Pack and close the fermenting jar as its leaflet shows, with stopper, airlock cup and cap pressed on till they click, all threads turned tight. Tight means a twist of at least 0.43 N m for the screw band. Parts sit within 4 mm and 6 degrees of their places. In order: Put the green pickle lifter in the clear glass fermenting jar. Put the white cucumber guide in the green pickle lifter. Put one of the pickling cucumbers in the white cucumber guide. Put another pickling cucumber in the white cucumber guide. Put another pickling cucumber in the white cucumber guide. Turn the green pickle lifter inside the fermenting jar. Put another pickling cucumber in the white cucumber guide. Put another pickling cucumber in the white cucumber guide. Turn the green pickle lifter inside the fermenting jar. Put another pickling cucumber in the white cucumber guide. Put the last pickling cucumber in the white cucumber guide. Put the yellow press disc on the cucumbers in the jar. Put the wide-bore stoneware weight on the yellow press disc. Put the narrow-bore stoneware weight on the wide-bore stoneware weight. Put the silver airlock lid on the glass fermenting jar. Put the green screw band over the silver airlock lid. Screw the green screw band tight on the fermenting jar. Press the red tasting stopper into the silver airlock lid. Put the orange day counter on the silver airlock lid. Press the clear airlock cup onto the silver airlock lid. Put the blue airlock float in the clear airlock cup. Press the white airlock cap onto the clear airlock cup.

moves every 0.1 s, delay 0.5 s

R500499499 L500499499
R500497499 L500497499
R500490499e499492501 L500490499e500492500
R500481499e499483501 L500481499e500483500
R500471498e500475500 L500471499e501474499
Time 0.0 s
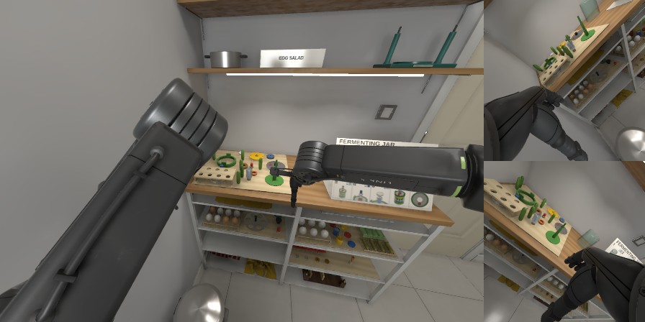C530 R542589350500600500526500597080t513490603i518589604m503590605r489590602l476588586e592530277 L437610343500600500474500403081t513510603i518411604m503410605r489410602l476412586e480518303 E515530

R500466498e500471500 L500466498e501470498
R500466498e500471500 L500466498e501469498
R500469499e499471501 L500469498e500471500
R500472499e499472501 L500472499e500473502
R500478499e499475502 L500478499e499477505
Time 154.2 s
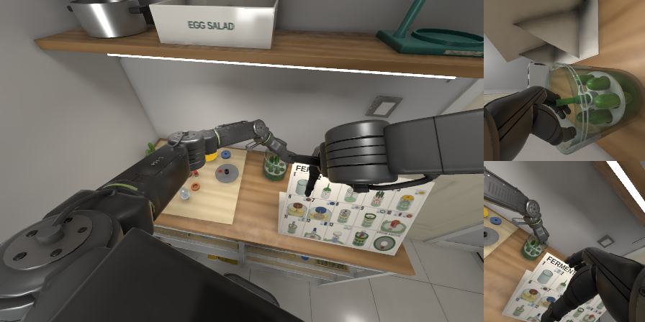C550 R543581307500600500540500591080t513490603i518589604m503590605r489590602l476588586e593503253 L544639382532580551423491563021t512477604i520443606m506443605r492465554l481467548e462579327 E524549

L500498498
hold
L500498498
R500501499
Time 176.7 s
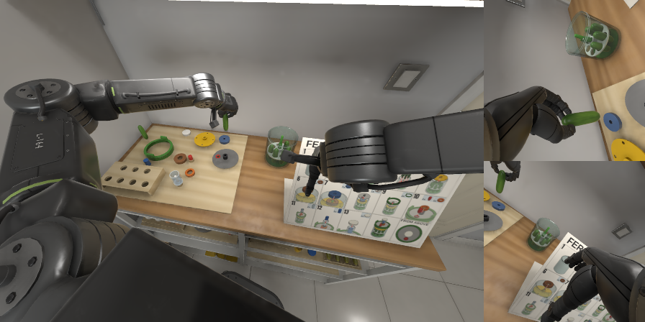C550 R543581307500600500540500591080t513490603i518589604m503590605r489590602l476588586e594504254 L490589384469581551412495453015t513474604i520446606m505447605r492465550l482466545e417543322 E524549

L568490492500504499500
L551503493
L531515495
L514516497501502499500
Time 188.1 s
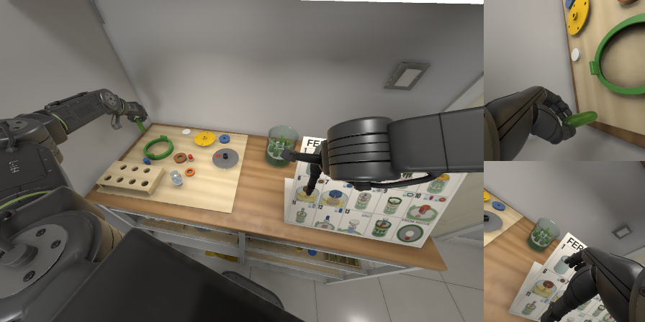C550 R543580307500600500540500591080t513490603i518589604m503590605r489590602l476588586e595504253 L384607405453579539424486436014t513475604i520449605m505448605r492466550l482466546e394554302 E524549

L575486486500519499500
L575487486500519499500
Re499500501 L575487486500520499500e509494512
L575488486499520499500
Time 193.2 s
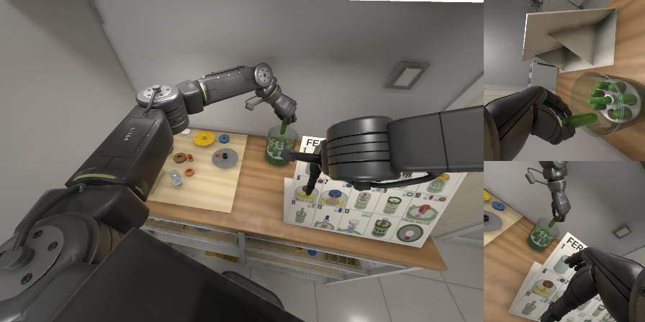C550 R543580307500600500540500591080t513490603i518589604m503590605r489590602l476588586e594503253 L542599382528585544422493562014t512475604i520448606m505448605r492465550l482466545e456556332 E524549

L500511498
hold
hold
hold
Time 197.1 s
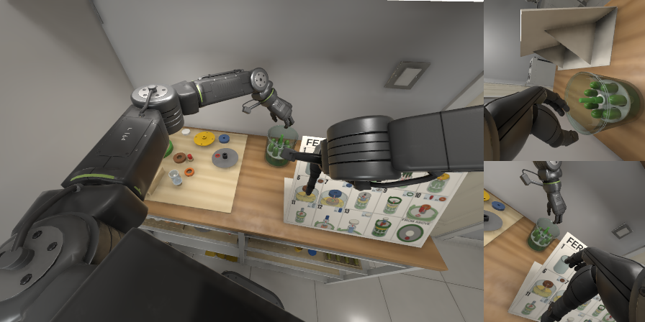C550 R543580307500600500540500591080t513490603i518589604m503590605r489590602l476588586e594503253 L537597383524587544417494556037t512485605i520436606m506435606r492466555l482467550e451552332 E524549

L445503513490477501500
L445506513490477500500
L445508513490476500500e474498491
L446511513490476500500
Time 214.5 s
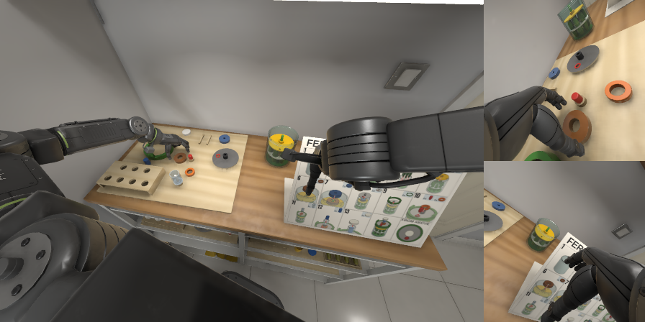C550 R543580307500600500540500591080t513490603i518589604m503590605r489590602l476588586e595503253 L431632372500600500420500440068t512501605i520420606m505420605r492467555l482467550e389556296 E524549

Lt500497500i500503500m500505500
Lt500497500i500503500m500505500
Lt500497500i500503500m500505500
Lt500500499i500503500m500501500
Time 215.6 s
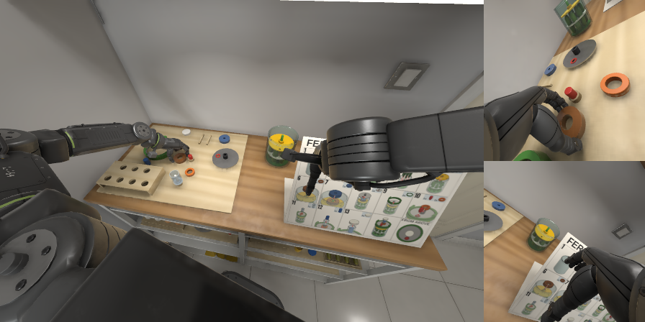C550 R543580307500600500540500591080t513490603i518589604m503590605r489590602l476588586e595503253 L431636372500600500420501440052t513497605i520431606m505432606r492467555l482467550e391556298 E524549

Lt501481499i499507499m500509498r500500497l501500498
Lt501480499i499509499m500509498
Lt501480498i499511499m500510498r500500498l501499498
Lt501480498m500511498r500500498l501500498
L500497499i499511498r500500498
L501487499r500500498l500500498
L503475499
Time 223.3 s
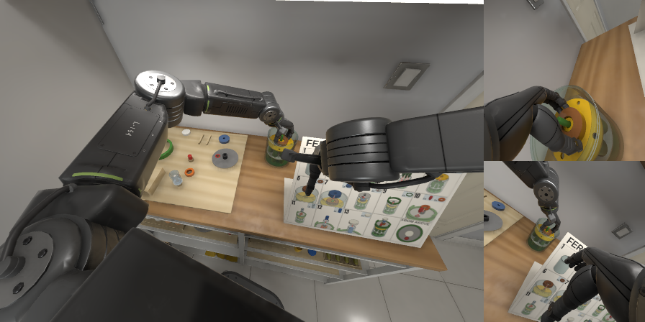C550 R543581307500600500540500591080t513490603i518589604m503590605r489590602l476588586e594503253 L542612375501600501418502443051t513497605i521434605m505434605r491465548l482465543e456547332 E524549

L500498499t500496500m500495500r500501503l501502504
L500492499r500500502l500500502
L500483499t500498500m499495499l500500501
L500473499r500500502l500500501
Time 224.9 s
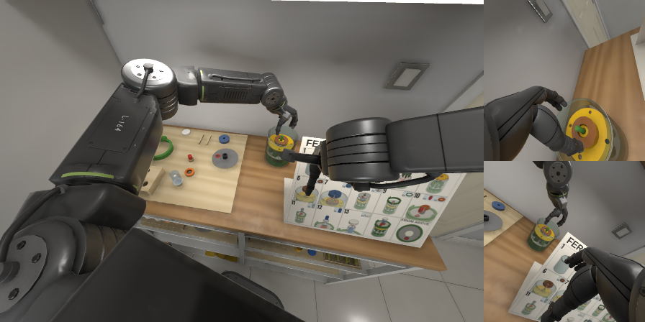C550 R543581307500600500540500591080t513490603i518589604m503590605r489590602l476588586e594503253 L542598374501600501418502443061t513498605i520424606m506424606r492466556l482467550e454541332 E524549

L444490525
L435495529
L431501530500499501500e459509494
L430509530
L432516530
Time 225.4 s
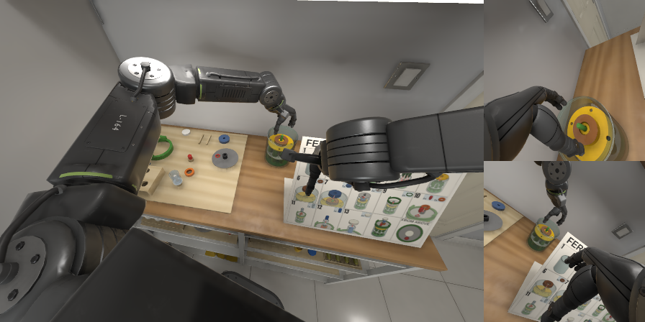C550 R543580307500600500540500591080t513490603i518589604m503590605r489590602l476588586e594503253 L539598376501600501418502443071t513502605i520419606m506419606r492466556l482467550e452540331 E524549

L433523529499499501500
L435529529
L437535528
L440540526e488525497
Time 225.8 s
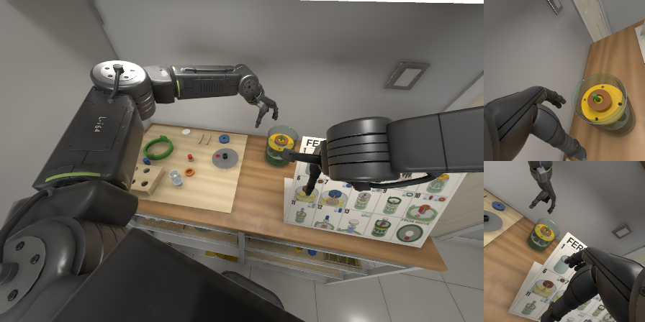C550 R543580307500600500540500591080t513490603i518589604m503590605r489590602l476588586e594503253 L521596384502600501419502442077t513506605i520416606m506416606r492466556l482467550e439542330 E524549

L445544524
L451547521
L465545514501499501500
L479540508
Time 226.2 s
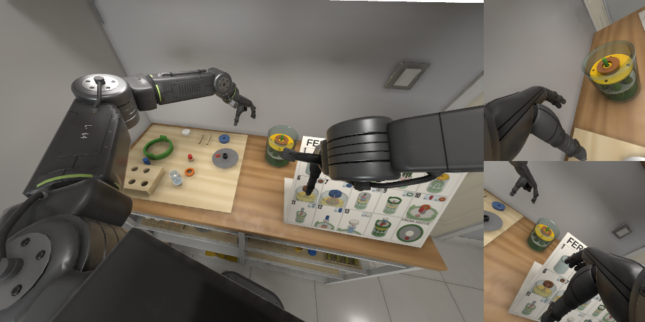C550 R543580307500600500540500591080t513490603i518589604m503590605r489590602l476588586e594503253 L498603395501600500419501441077t513506605i520416606m506416606r492466556l482467550e428549328 E524549

L491527502
L497515500
hold
hold
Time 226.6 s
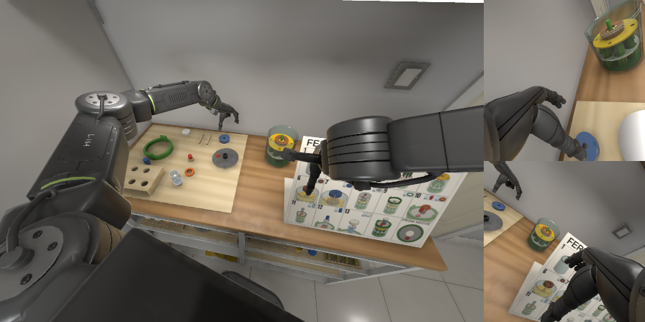C550 R543580307500600500540500591080t513490603i518589604m503590605r489590602l476588586e594503253 L483615401501600499419500441077t513506605i520416606m506416606r492466556l482467550e426555327 E524549

hold
hold
hold
hold
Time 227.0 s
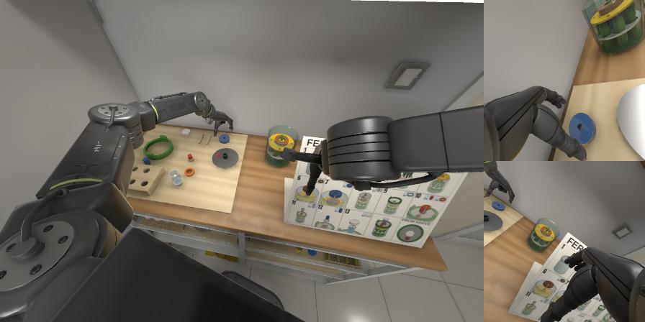C550 R543580307500600500540500591080t513490603i518589604m503590605r489590602l476588586e594503253 L478625404500600500419500441077t513506605i520416606m506416606r492466556l482467550e427561327 E524549

L502498498
hold
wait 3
L501509498t500496500i500504500m500504500
L501520498
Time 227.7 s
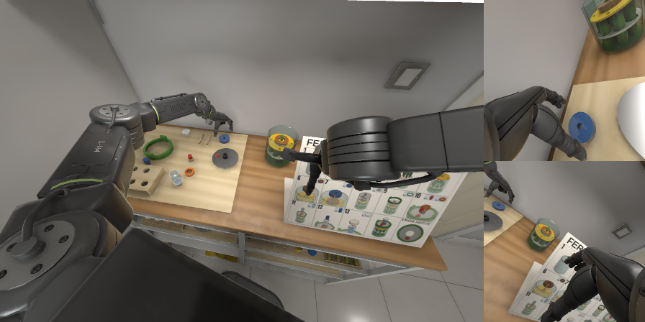C550 R543580307500600500540500591080t513490603i518589604m503590605r489590602l476588586e594503253 L478626404500600500420500441077t513506605i520416606m506416606r492466556l482467550e427562327 E524549

L501529498t500496500i500504500
L500530498t500497500i500504500m500504500
L500522498t500497500i500504500m500504500
Lt500497500i500504500m500504500
Lt500497500i500504500m500504500
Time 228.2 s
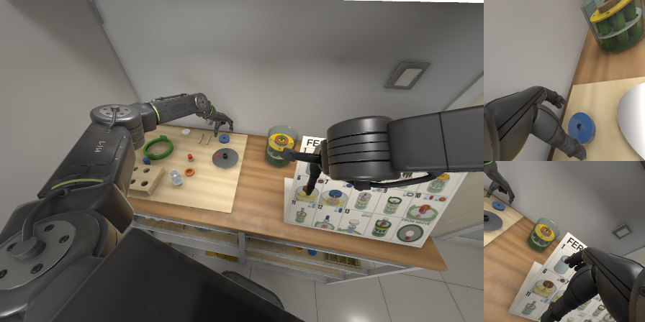C550 R543580307500600500540500591080t513490603i518589604m503590605r489590602l476588586e594503253 L478627404500600500420500441071t513503605i520419606m506419606r492466556l482467550e428563327 E524549

Lt500497500i500504500m500505500
Lt500497500i500504500m500505500
Lt500497500i500504500m500505500
Lt500497500i500504500m500505500
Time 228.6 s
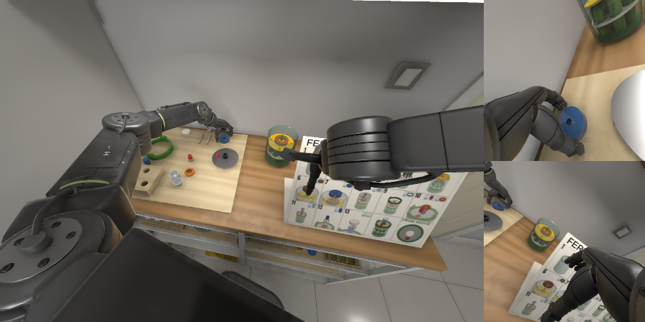C550 R543580307500600500540500591080t513490603i518589604m503590605r489590602l476588586e594503253 L478635404500600500419500441063t513499605i520424606m506423606r492466556l482467550e430567327 E524549

Lt500497500i500504500m500505500
Lt500497500i500504500m500506500
Lt500501500i500499500m500501500
Lt500493500i500502500m500503499r500500499
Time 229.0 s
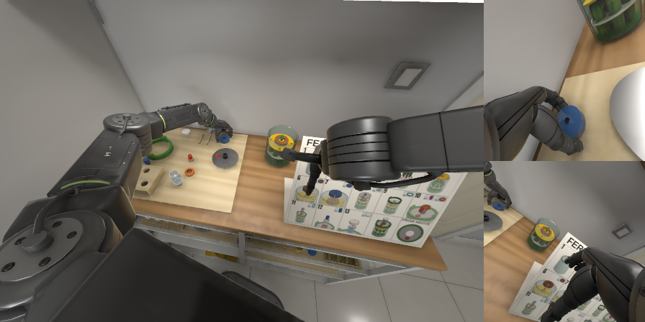C550 R543580307500600500540500591080t513490603i518589604m503590605r489590602l476588586e594503253 L478636404500600500420500441053t513495605i520429606m506430606r492466556l482467550e430568327 E524549

Lt500484499i500506499m500506498r500500497l500500498
Lt501478498i499510499m500510497
Lt501480498
Lt501479497i499510499m499512497r500500498l501500498
Lr500500498
Lr500500498l501500498
Lr500500498l500500498
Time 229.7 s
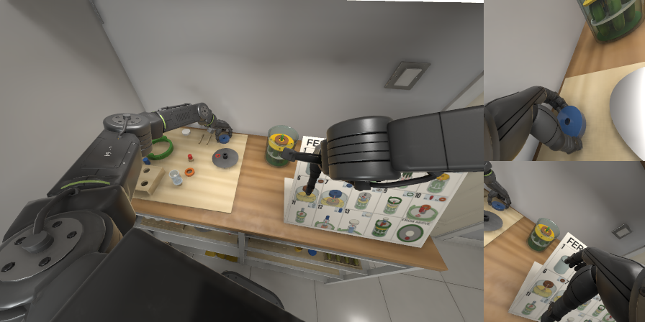C550 R543580307500600500540500591080t513490603i518589604m503590605r489590602l476588586e594503253 L478636404500600500420500441049t513493605i520432605m505432605r492466554l482467549e430568327 E524549

hold
Lr500500498l500500498
L501497498
L501486498
L503473498m501511498r500499498l500499499e496483501
L510458494e492473501
L519447490
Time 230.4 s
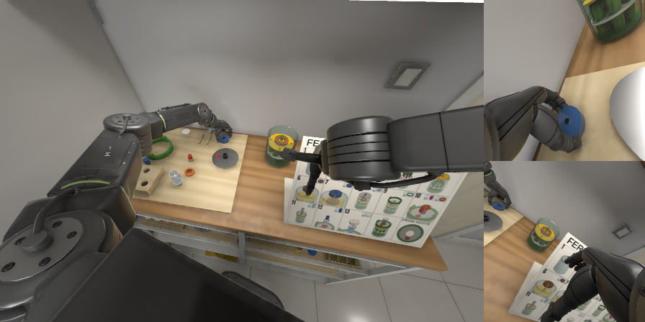C550 R543580307500600500540500591080t513490603i518589604m503590605r489590602l476588586e594503253 L478636404500600500420500441048t513493605i520432605m505433605r492466550l482467545e430568327 E524549

L529442484
L536441481
L541443479500501500500
L545446477e509468503
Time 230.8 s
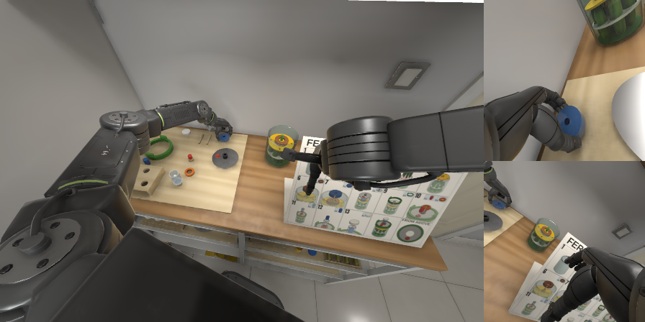C550 R543580307500600500540500591080t513490603i518589604m503590605r489590602l476588586e594503253 L479630404500600500420500441048t513493605i520432605m505432605r492466548l482466543e429564327 E524549

L549451475
L553456473r500499499l500499500
L557463471
L560469470
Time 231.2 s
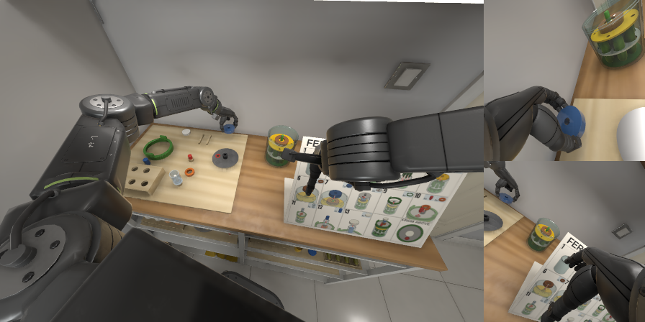C550 R543580307500600500540500591080t513490603i518589604m503590605r489590602l476588586e594503253 L488613399500600501420500441048t513493605i520432605m506432606r492465547l482466543e427554327 E524549

L563475469500501500500e534481506
L564481468e538483506
L565486468e542485505
L564492467500501499500e545489505
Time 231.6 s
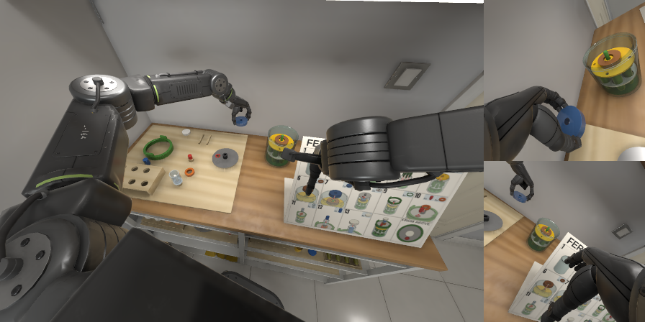C550 R543580307500600500540500591080t513490603i518589604m503590605r489590602l476588586e594503253 L502601393500600501419500441048t513493605i520432605m506432606r492465547l482466543e429546328 E524549

L558502470e543496504
L549512474e539500503
L533521482
L518524490
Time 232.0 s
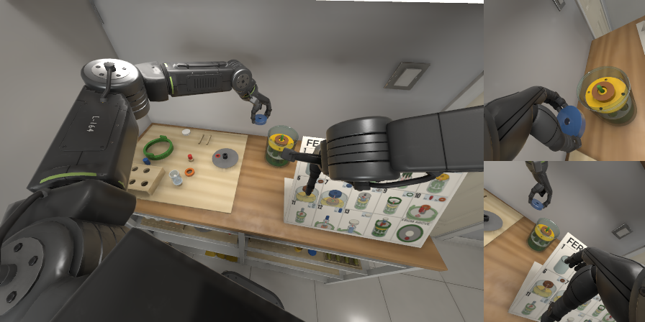C550 R543580307500600500540500591080t513490603i518589604m503590605r489590602l476588586e594503253 L521593384500600500419500442048t513493605i520432605m506432606r492465547l482465543e438540330 E524549

L507519495
hold
L500504498
hold
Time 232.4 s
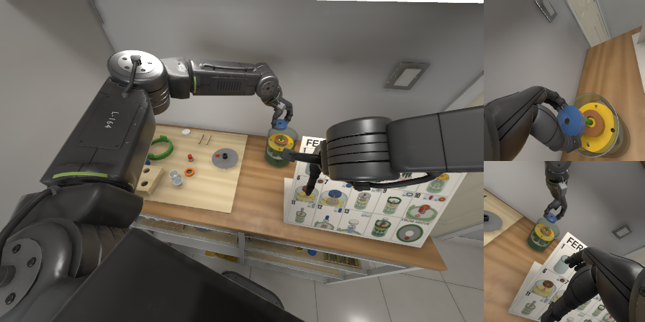C550 R543580307500600500540500591080t513490603i518589604m503590605r489590602l476588586e594503253 L539595375500600500418500442048t513493605i520432605m506432606r492465547l482465543e453538331 E524549

Lt502480497r499499500
hold
hold
hold
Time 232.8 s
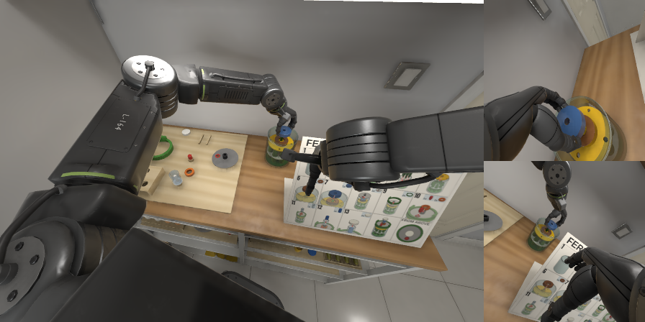C550 R543580307500600500540500591080t513490603i518589604m503590605r489590602l476588586e594503253 L541600374500600500418501442048t513493605i520432605m506432606r492465547l482465543e455540331 E524549

L499500499
L498500499
hold
hold
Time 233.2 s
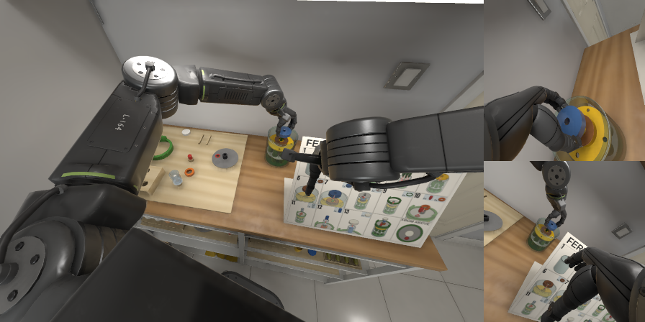C550 R543580307500600500540500591080t513490603i518589604m503590605r489590602l476588586e594503253 L541600374500600500418501442048t513493604i520432605m506432606r491464547l482465543e455540331 E524549

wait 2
L499502499499500499500
L499505499499500497500
L499508499
L499509499
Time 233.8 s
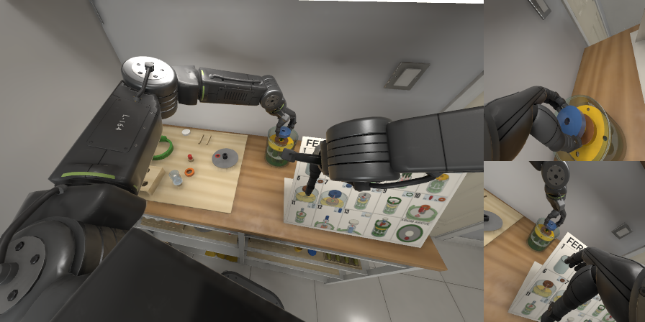C550 R543580307500600500540500591080t513490603i518589604m503590605r489590602l476588586e594503253 L541601374500600500418501442048t513493604i520432605m506433606r491464547l482465543e454540331 E524549

L499507499
hold
hold
hold
L500499498
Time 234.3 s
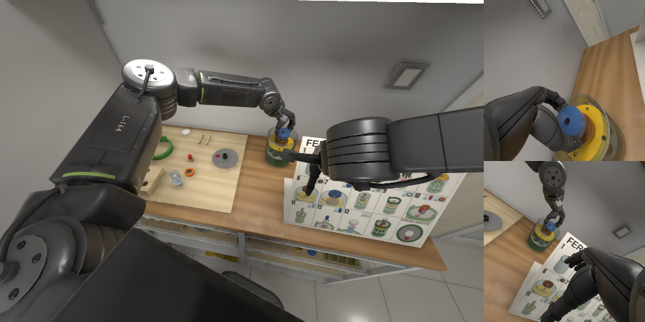C550 R543580307500600500540500591080t513490603i518589604m503590605r489590602l476588586e594503253 L541603374503600499418502442048t513493604i520432605m506433606r491464547l482465543e453542332 E524549

hold
L500500498
L500503498
L500507498
L500511498
L500512499
L499509499
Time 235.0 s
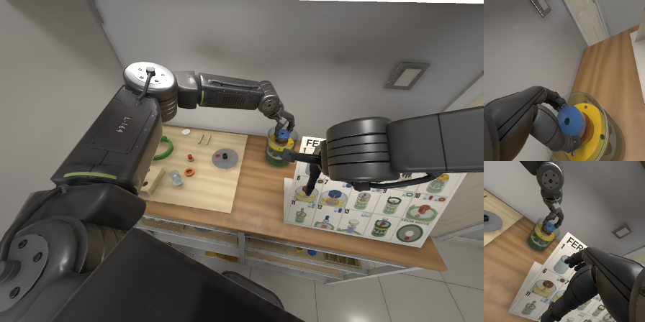C550 R543580307500600500540500591080t513490603i518589604m503590605r489590602l476588586e594503253 L541604375503600499418502442048t513493604i520432605m506432606r491464547l482465543e453543332 E524549

hold
hold
L500500498
hold
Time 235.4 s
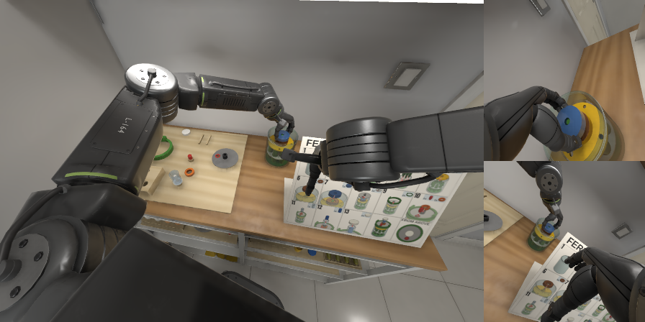C550 R543580307500600500540500591080t513490603i518589604m503590605r489590602l476588586e594503253 L541606374503600499418502442048t513493604i520432605m506432606r491464547l482465543e454544332 E524549

hold
Lt501485499i499508499m500509498
Lt500495500i500503500m500503500
Lt500501500i500499500m500499500
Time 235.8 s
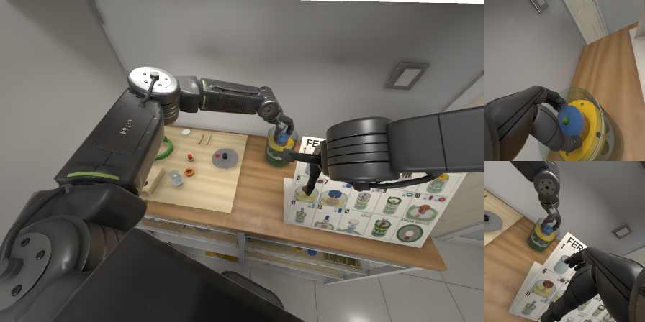C550 R543580307500600500540500591080t513490603i518589604m503590605r489590602l476588586e594503253 L541608375503600499418502442048t513493604i520432605m506432606r491464547l482465543e454545332 E524549

Lt500501500i500498500
Lt500501500i500498500m500498500
Lt500502500i500498500m500498500
Lt500505500i500494500m500493500r500501501l500500501
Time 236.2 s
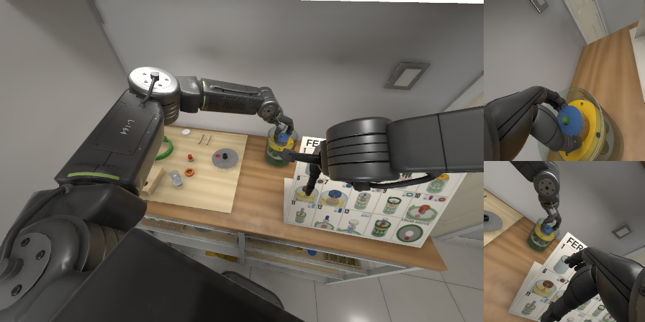C550 R543580307500600500540500591080t513490603i518589604m503590605r489590602l476588586e594503253 L541608374503600499418502442048t513493604i520432605m506432606r491464547l482465543e454545332 E524549

Lt500504500r500500503l500501503
Lt500502500r500501503
Lr500501506l501502505
L499498499t500499500
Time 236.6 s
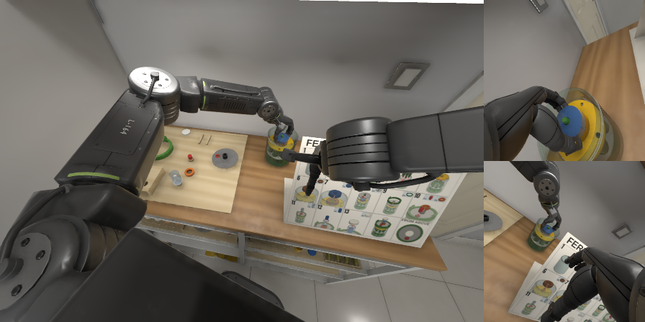C550 R543580307500600500540500591080t513490603i518589604m503590605r489590602l476588586e594503253 L541608374503600499418502442052t513495604i520430605m506430606r491464547l482465543e454545332 E524549

L499489499r500500503l500500502
L500478499r500500502l500500501
L500471499l500500501e499486498
L500470498
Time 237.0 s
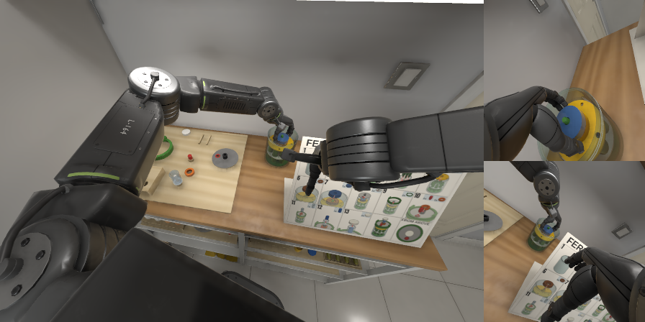C550 R543580307500600500540500591080t513490603i518589604m503590605r489590602l476588586e594503253 L541608374503600499418502442062t513499604i520425605m506424606r491464549l481466545e454545332 E524549

L500477498
Lr500501501
hold
hold
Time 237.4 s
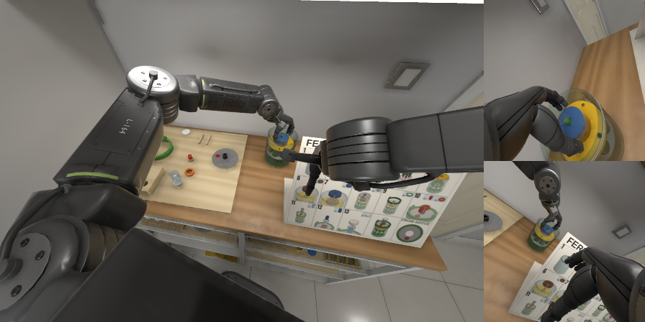C550 R543580307500600500540500591080t513490603i518589604m503590605r489590602l476588586e594503253 L541605374503600499418502442061t513498604i520424605m506424606r491465554l482467549e453543332 E524549

hold
L491496498500505500500t500497500i499502500m500502500
L481494498500509500500t500495500i499505500m500505500
L468491498500516500500
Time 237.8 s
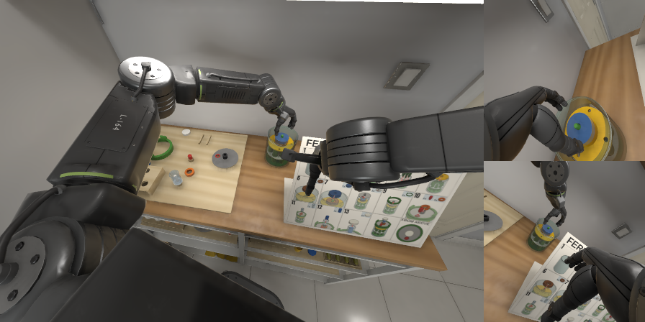C550 R543580307500600500540500591080t513490603i518589604m503590605r489590602l476588586e594503253 L541599374503600500418502442061t513498604i520424605m506424606r491466555l482467550e453540332 E524549

L458491497500520500500t499495500i500505500m500505500
L452492497500523501500t499495500i500505500m500505500
L449496497501525501500
L448501497500526501500t500495500m500503499
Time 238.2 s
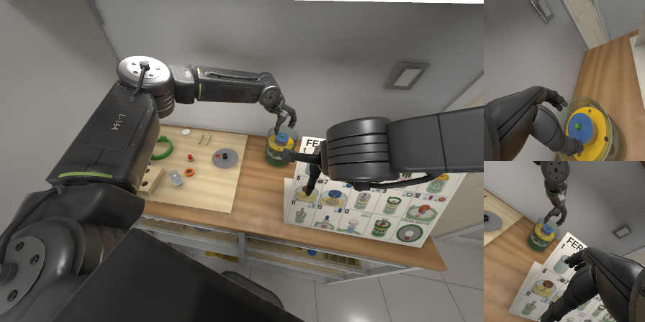C550 R543580307500600500540500591080t513490603i518589604m503590605r489590602l476588586e594503253 L539598374503600499416502445058t513496604i520426605m506425606r491466556l482467550e450540331 E524549

L448506497500526501500t500499500e465516491
L447512497500526501500t500495500i500503500m500503499e469516491
L447516497500526501500t500501500i501500500m499500500
L448520496500526501500
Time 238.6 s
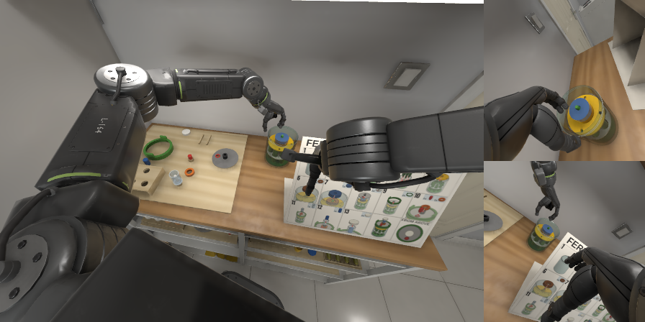C550 R543580307500600500540500591080t513490603i518589604m503590605r489590602l476588586e594503253 L526596374502600499406502465046t512490604i520432605m506431606r491466556l482467550e439544330 E524549

L448524496500526501500t500502500i500499500
L448530496500526501500m500499500
L448534496500526501500
L450539497500524501500
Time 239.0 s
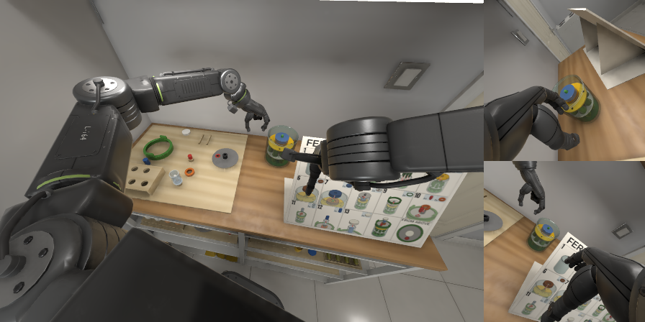C550 R543580307500600500540500591080t513490603i518589604m503590605r489590602l476588586e594503253 L510598373501600500400501491040t512487605i520434605m505434605r491466556l482467550e428549328 E524549

L456542497500522500500e496517497
L468541497500516500500
L481537497
L492525498
